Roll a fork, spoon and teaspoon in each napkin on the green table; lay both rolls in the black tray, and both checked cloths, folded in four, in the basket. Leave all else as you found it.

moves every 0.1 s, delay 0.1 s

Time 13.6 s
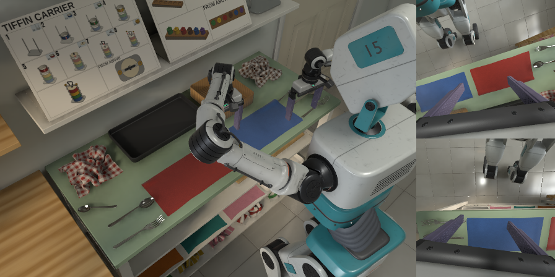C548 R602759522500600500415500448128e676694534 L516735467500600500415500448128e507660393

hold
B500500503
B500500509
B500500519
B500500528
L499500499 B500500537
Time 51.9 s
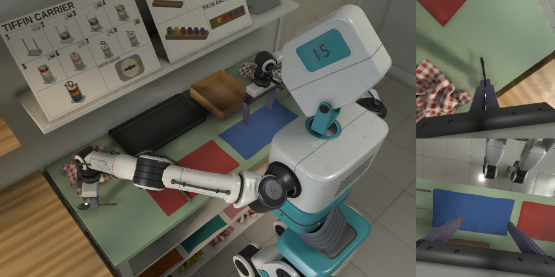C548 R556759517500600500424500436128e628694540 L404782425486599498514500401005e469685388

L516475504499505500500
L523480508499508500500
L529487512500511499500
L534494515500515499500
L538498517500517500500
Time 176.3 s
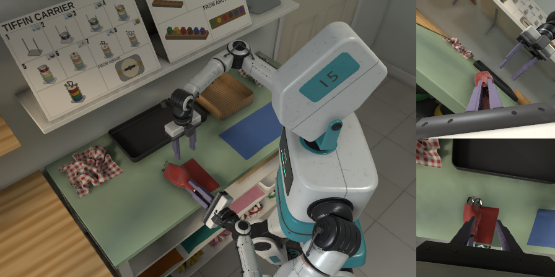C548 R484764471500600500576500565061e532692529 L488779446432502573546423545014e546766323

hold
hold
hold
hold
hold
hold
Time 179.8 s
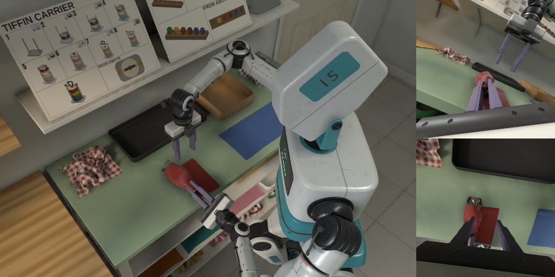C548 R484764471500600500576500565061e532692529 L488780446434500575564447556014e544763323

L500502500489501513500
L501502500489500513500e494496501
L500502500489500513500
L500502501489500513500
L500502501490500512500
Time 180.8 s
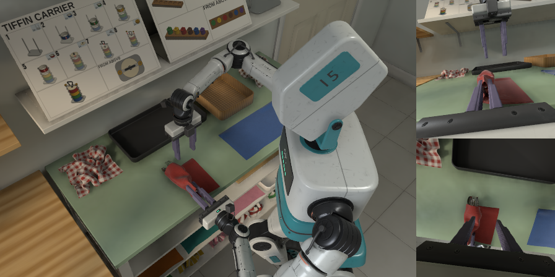C548 R484764471500600500576500565061e532692529 L488782447435500576576499565014e540760324

hold
L500502500500499500506
L500502500500499500520
L500503500
L499503500499500500532
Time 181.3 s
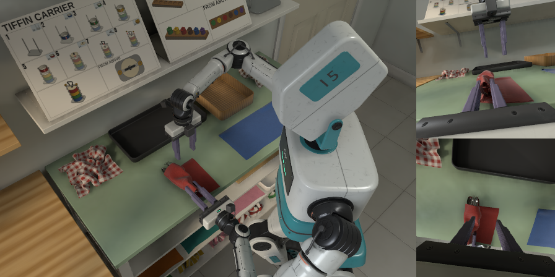C548 R484764471500600500576500565061e532692529 L488782447435500576576500565033e540761324

L500503501499500501500
L500503501499500502513
L500503501499500502500
L500502501499500501500
hold
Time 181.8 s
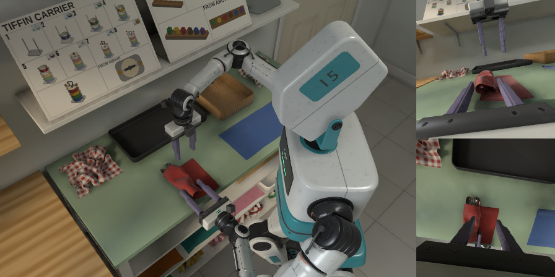C548 R484764471500600500576500565061e532692529 L488784447435500576576503565068e540761325

hold
hold
R495503501500500500497
R488506503
R480510505
R473513507 L500501501499500500500
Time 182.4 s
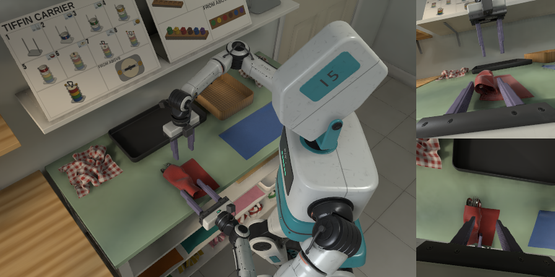C548 R481765472500600500576500565061e531693528 L488784447435500576576503565068e540761325

R469515508501500500497
R468516509 L500501501
R470517508500500501497
R473517507 L500502501499500500500e496497501
R478519506500500501497 Le496497501
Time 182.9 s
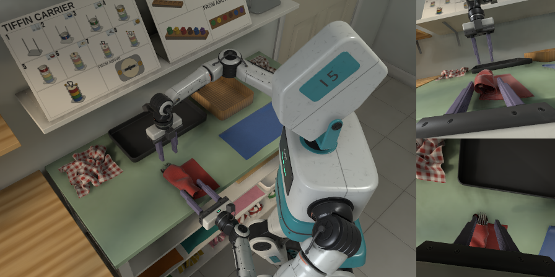C548 R465774476501600500576499565052e524697521 L488785447435501576576504565068e540761325

R485521505 L499501501499500500500
R491520503500500501497 L499501501
R494517502 L500501501499500500500
R497515501500500500497 L500501500
R499512500 L500501500
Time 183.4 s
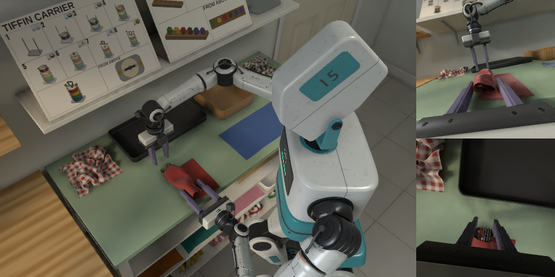C548 R458784478501600500576500565046e521703516 L488785448435502576576505565068e539761326

R500509500500500501497
R500506500
R500503500500500500497
hold
R500500500500500500497
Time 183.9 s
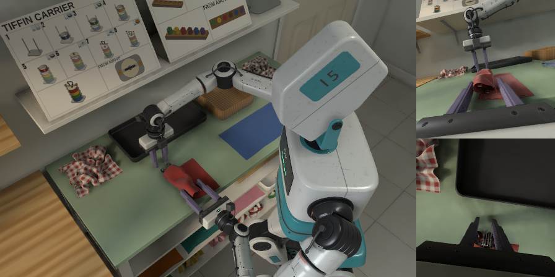C548 R457789478500600500576500565037e521705516 L488785448435502576576505565068e539761326

hold
R500500501500500500497
hold
R500500500500500500497
hold
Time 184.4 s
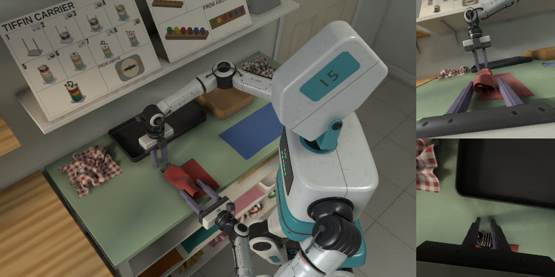C548 R457789479500600500576500566031e521705516 L488785448435502576576505565068e539761326

R500500500500500500497
L500501500
hold
L500502500
hold
L500503500
R500500500500500500497
hold
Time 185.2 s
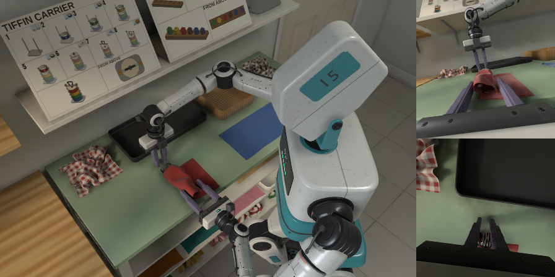C548 R458789478500600500576500566025e521705516 L488785448435502576576504565068e539761326

hold
L500503500
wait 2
R500500499
R502500498
R503500496
R504500495
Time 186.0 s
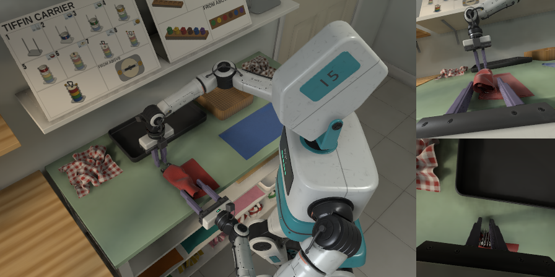C548 R458788478500600500575500566022e521705516 L488785448435502576576504565068e539761326

R504500495
R504500495
R505501495
R505501495
R504500495
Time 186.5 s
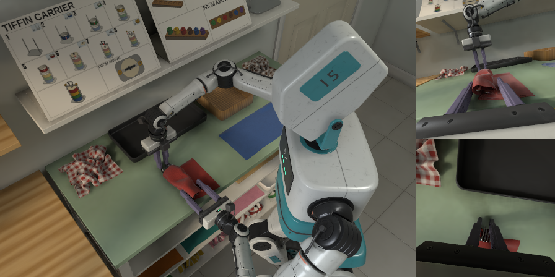C548 R460788475500600500576500566022e521705516 L488785448435502576576504565068e539761326

R504500495
R503500496
R502500497
hold
hold
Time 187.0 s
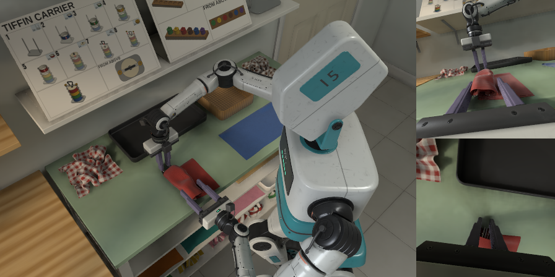C548 R462788473500600500576500566022e521705516 L488785448435502576576504565068e539761326

R500501500
hold
hold
hold
hold
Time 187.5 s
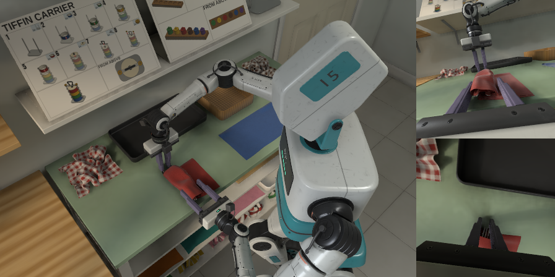C548 R462788473500600500576500566022e521705516 L488785448435502576576504565068e539761326

hold
R501500499
R502500498
R502500497
R503500496
R504500495
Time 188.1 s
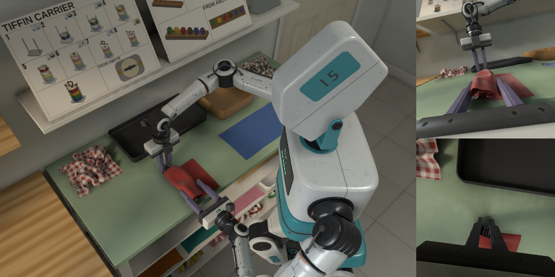C548 R463788472500600500576500565022e521705516 L488785448435502576576504565068e539761326

R504501495
R503501496e499495498
R502500497e499497499
Re500499499 Le501500501
R500501500
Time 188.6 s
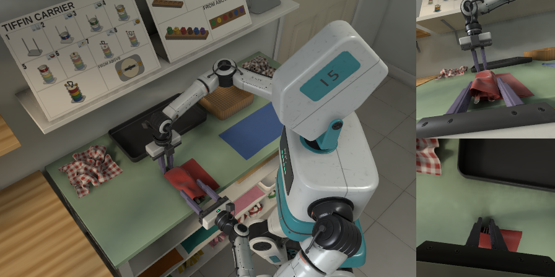C548 R465788470500600500576500566022e521703516 L488785448435502576576504565068e539760326

hold
hold
R499499501
R498498502500500500503
R498494503
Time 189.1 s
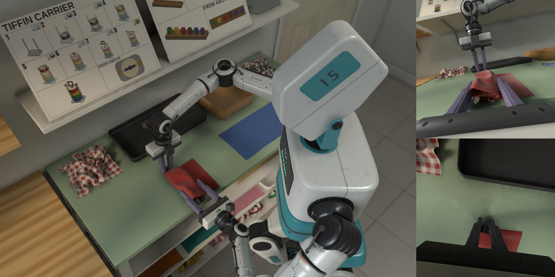C548 R465788470500600500575500566022e521703516 L488785448435502576576504565068e539761326

R500488504500500500510
R504481503
R508476502500500500508
R511475501
R514475501500500499510
